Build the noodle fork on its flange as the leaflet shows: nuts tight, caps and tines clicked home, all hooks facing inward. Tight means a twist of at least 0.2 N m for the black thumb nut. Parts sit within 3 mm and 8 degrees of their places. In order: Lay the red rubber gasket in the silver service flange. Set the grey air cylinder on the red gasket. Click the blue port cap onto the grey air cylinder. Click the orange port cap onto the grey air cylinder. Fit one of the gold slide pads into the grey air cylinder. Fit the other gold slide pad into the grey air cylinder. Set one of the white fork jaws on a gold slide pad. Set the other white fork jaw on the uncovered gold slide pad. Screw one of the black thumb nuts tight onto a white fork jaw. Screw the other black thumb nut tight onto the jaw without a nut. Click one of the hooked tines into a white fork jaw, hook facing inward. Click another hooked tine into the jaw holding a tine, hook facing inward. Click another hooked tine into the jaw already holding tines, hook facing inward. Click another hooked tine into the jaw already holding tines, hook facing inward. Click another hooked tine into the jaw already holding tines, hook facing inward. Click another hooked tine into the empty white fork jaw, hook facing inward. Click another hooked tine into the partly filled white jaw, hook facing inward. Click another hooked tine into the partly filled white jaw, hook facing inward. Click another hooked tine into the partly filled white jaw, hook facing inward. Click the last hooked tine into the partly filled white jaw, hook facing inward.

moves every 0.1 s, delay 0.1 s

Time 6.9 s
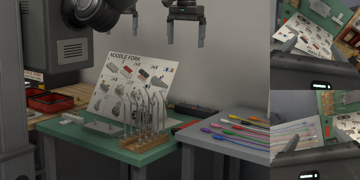C514 R540547591500600500424500565110e544454532 L483546665500600500405500532110e423449674

L490502525500457500500
L491502525500457500500
L491502525500457500500
L491501524501456500500e490506515
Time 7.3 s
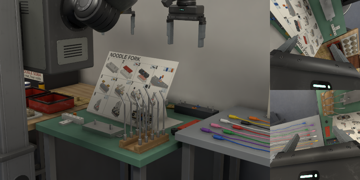C514 R540547591500600500424500565110e544454532 L479547675500600499404500472110e419453683

L490502524501457500500e490506514
L490502524500457500500e490507515
L490501524500457500500
L490501524500457500500
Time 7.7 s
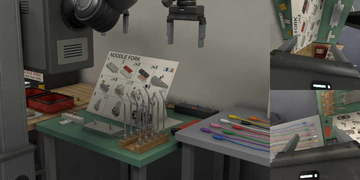C514 R540547591500600500424500565110e544454532 L476548684500600500438500422110e414456689

L490502525500456500500
L491502525500457500500
L491502524501457500500
L491501524501457500500
